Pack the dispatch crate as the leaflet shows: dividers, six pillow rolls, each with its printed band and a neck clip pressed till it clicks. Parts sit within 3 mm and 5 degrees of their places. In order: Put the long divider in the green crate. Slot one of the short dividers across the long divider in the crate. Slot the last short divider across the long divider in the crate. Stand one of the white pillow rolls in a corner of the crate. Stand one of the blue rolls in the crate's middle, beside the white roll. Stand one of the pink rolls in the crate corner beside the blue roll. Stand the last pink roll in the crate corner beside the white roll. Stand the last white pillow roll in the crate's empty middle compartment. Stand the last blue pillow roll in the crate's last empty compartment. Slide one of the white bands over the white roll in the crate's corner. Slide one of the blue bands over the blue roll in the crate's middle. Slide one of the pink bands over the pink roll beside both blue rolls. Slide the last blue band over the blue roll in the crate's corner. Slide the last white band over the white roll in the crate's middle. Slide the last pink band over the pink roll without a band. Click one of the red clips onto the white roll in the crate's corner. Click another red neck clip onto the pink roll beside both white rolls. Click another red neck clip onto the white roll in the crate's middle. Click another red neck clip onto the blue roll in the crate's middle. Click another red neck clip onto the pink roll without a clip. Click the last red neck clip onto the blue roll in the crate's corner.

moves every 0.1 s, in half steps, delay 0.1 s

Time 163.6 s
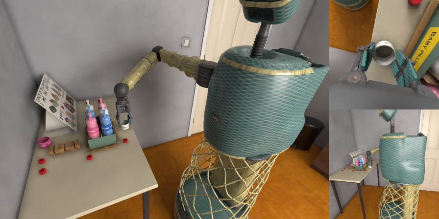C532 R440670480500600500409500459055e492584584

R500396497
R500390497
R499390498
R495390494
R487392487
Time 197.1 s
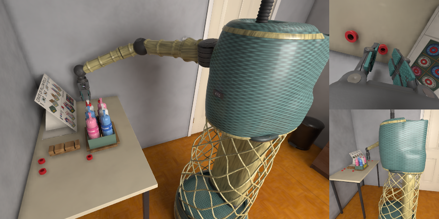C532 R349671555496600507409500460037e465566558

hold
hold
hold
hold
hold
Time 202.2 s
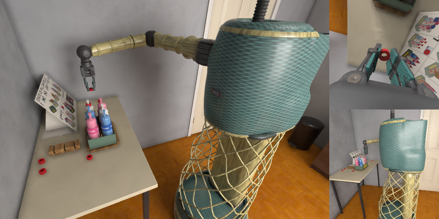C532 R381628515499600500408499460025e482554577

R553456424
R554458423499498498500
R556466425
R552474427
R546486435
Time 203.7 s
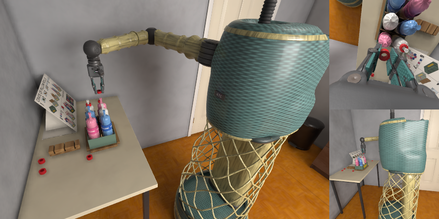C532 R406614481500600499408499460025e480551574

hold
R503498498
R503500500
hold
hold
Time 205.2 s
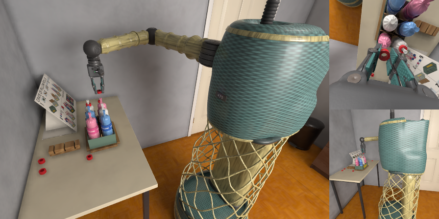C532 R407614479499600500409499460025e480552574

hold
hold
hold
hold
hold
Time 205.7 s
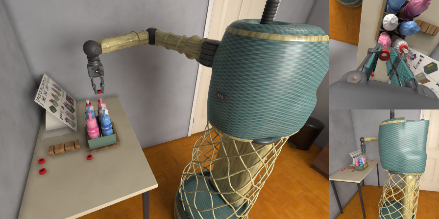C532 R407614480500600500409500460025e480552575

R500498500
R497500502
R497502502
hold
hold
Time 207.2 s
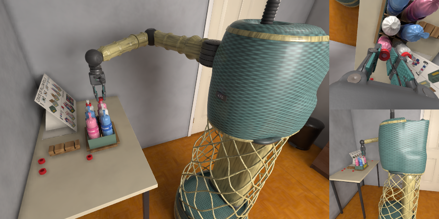C532 R408626477500600500409500460025e478553573

R502528499
R502534499
R500522500
hold
R503508500
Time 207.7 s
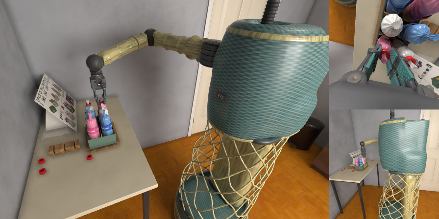C532 R408631477499600500409499460025e478554573

hold
hold
R500504500
R500500500502500499515
Re503510500
R502498499
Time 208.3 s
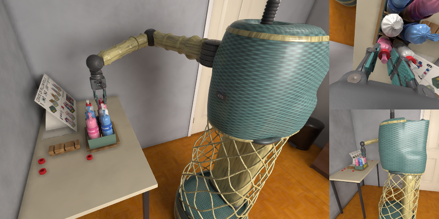C532 R408632477500600500409500460038e478554573

hold
hold
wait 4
R500500500
hold
hold
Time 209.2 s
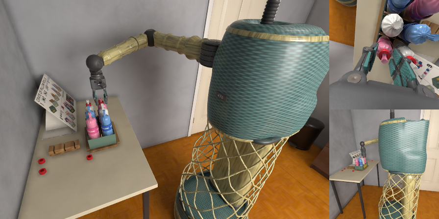C532 R408632477500600501409500460040e478555573

hold
R503476500
R503454500
R500444500
R500446503
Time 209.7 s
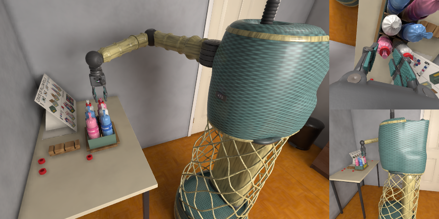C532 R408625477500600500409500460040e479554573

R495458514
R487472530
R477484555
R467492576500500500506
R464512585
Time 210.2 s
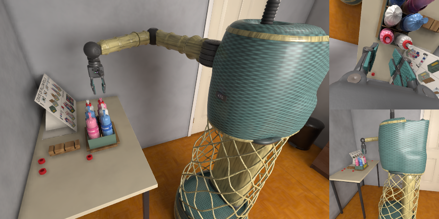C532 R404617487500600500409500460040e482553576

R465532582
R468546577
R473552573
R474554571
R475552567
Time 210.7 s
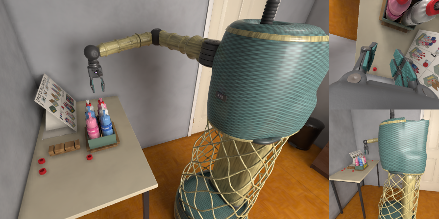C532 R395628509500600500409500460046e489554581

R476550561
R477548558
R479544554
R482542552
R484542548
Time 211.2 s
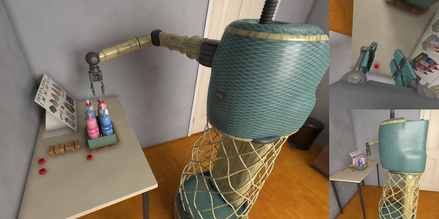C532 R387642527500600500409500459046e490555582

R483540543
R483536541
R486534538
R488530537
R488528534
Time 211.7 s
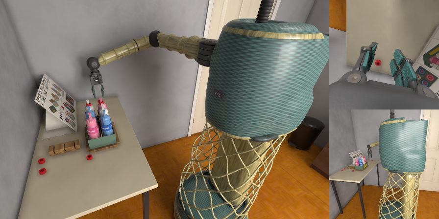C532 R382654540500600500409500459046e489556581

R490528530
R490526530
R492524529
R492522526
R491522524
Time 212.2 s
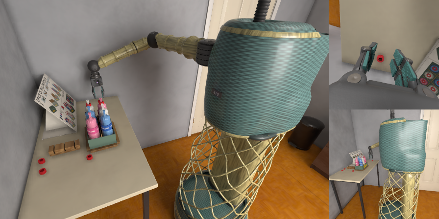C532 R378662551500600500409500460046e487557580

R491520522
R493520520500500500500
R495518519
R498516517e475522477
R500510510e476524478
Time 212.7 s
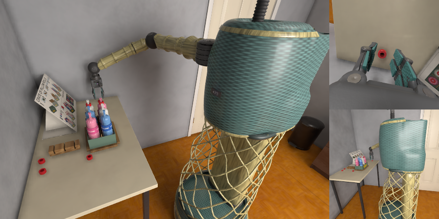C532 R374668558500600500409500460046e485557578

R505508504
hold
hold
hold
hold
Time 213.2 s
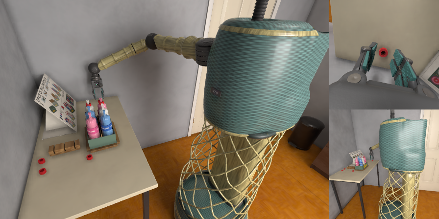C532 R374669560499600500409499460046e485558579

hold
R504500495
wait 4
R507502492
hold
R505502494
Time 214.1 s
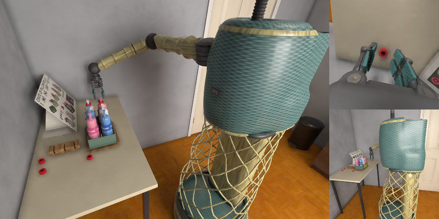C532 R374669559499600500409499460046e486558579

hold
hold
R500512503e472528476
R497520510
R496524508
R498526504
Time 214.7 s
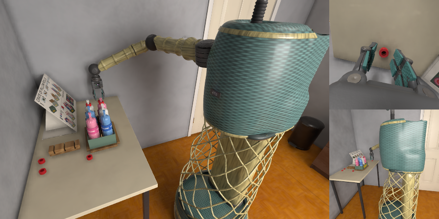C532 R373671561499600500409500460046e485560579

R501530502
R504528499500500500492
R505524496
R504518495
R505510494
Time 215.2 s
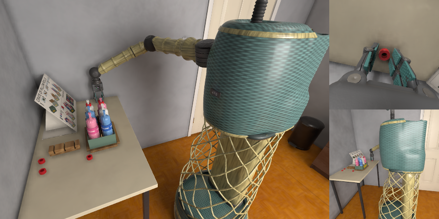C532 R373679562499600500409499460038e483562576

hold
hold
hold
R504500495500500497480
hold
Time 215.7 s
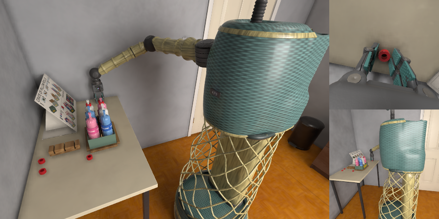C532 R373679562499600500409499460038e483562576

hold
hold
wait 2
R507484492499500498490
R509464486
R513446475
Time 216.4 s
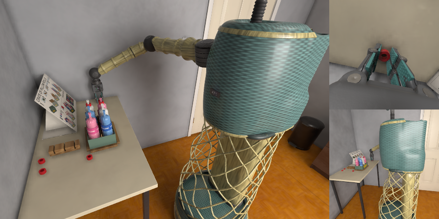C532 R373678561499600500408499460025e483562577

R518436461
R524432449
R527430439500500497500
R527430437
R529432433
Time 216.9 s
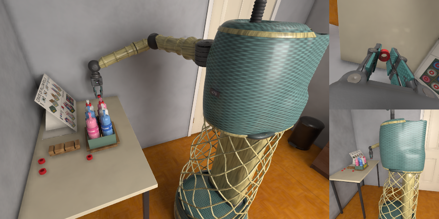C532 R377660552498600500408499460025e490558582

R528434431
R528434431
R528436428
R528440425
R528444425
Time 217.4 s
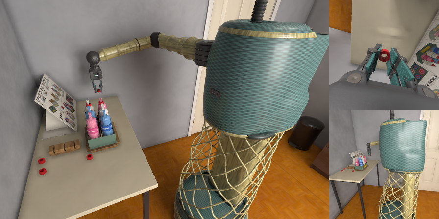C532 R385641534498600500408499460025e493556584

R527446424
R529450420
R531452418
R531460418
R531466416
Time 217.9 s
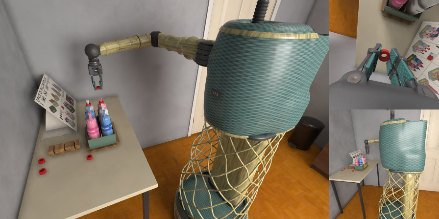C532 R393625514499600500408499460025e490555582

R533472414
R533474414
R533482414
R534490416
R532496420
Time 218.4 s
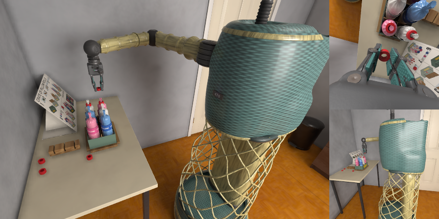C532 R403616489499600501408499460025e483553577

R530500427
R525502438
R519504450
R515506463
R513504470
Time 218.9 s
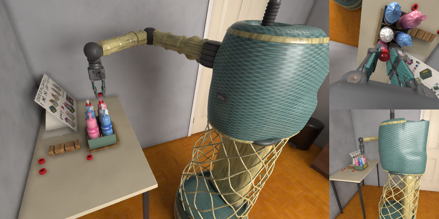C532 R412615468499600501408500460025e475552570

R511498474
R510496477
hold
Re498524501
hold
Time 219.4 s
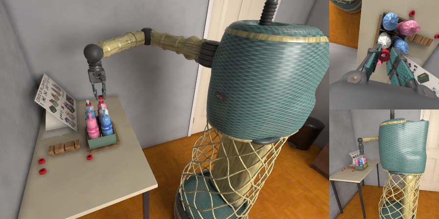C532 R414615463500600500408500460025e472551567

hold
hold
hold
R502498499
hold
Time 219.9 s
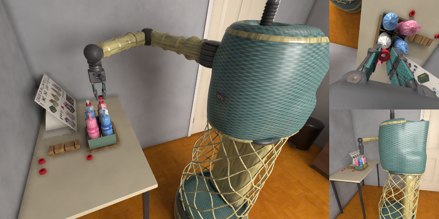C532 R414615464500600500408500460025e473552568

hold
hold
hold
hold
hold
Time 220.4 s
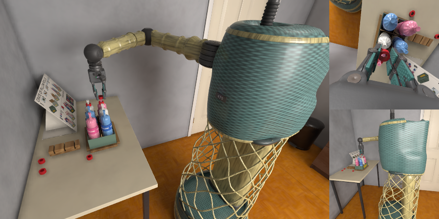C532 R414615463500600500408500460025e473552568

hold
hold
hold
R498498501
hold
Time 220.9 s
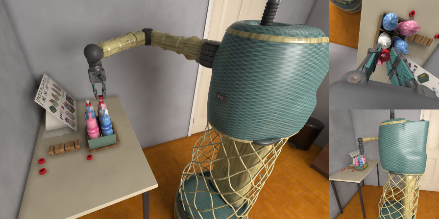C532 R414615463500600500408500460025e473552568

R500498500
hold
hold
R507514490
R513530480
R509536483
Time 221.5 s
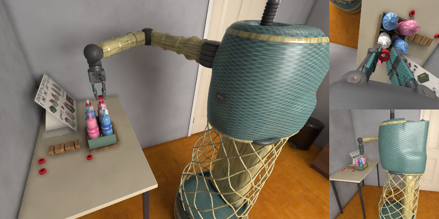C532 R414616463500600500408500460025e472552567

R504532492
R502530499
R502530499
R502528499
R502524499
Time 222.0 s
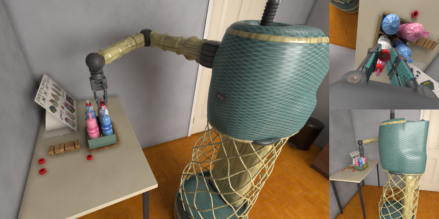C532 R415626461500600500408500460025e471554566

R502528499
R502534499
R502522499
hold
R500510500
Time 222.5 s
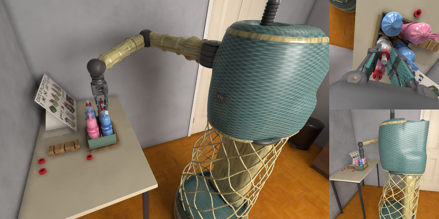C532 R415632461499600500408499460025e470555566

hold
hold
R501510502
hold
R501506502
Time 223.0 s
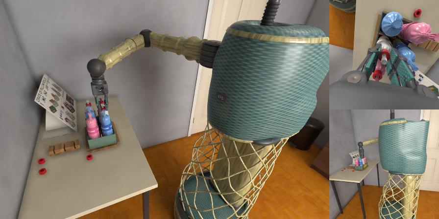C532 R415632461499600500408499460025e470555565

R500502500502500499515
R500500500
hold
hold
hold
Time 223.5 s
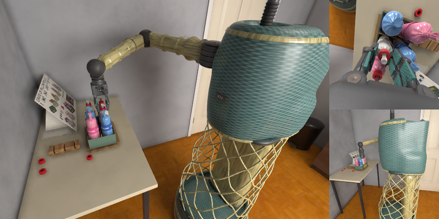C532 R415632461500600500408500460040e470555565

hold
hold
R502470499
R500440497
R494420489
R485420477
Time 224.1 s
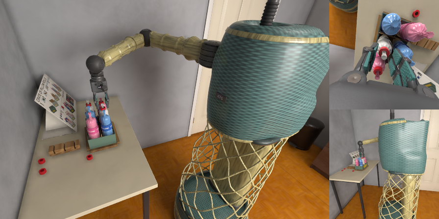C532 R415626461500600500408500460040e471553566

R462446451
R442480428500500500506
R434510417e434500420
R434526417500500500500e437510417
R437534417
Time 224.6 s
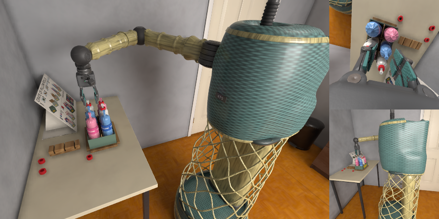C532 R403615446500600500408500460046e459550552

R437534417
R437536415
R437536415
R436536416
R437536417e461522404
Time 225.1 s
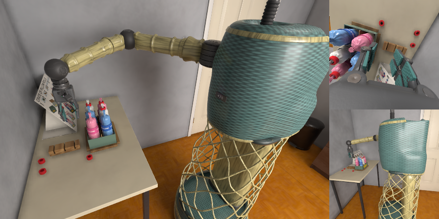C532 R386624423501600501408501460046e444551526

R437538417
R438538419
R436538420
R439546423
R444558430
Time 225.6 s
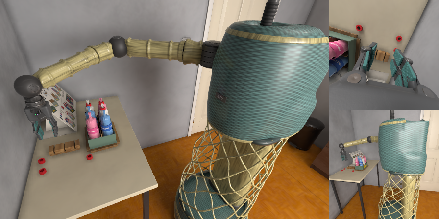C532 R368634401501600500408501460046e436557497

R451572436
R466590456
R481600475
R493596490
R500584497
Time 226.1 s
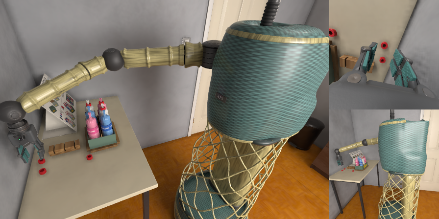C532 R357655386501600501408501460046e434568473

R501562502498500501500e507540492
R502538499
R502516499
R501504502
R501500504
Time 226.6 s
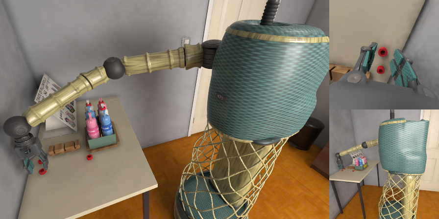C532 R357670386500600500408500460046e436577469

hold
hold
hold
R501522504
R500544510500500500490
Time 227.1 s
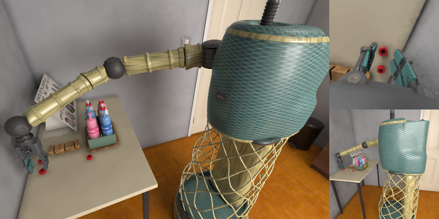C532 R357670386500600500408500460046e436577470

R500544510
R500528503
R502514499
hold
hold
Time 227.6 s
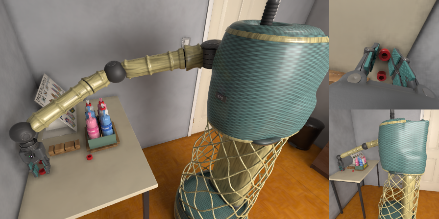C532 R357679388500600500409500460036e437582468

R500500500500500500482
hold
hold
hold
hold
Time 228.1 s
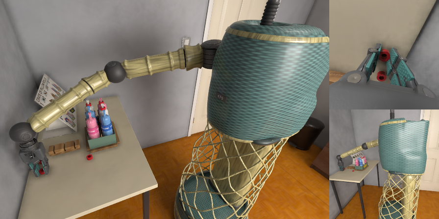C532 R357679388500600500408500460025e437582468

hold
R505470506501500502490
R511442517
R521420534
R531414547
R536416560
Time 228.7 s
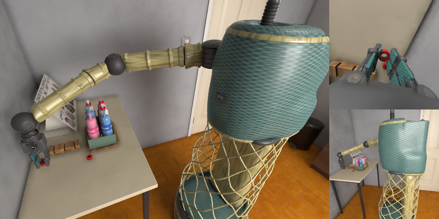C532 R360666393498600500408499460025e435575477

R542422568
R543426573e514464600
R546430576
R548434579
R546436580
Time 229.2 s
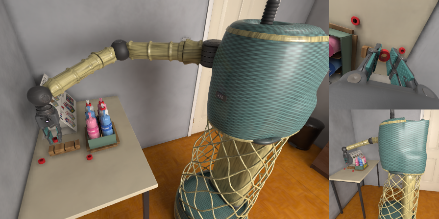C532 R371646413499600500408499460025e438562506

R547434578
R547434578
R547436578e540480585
R550436578e543482583
R548436579e546484583
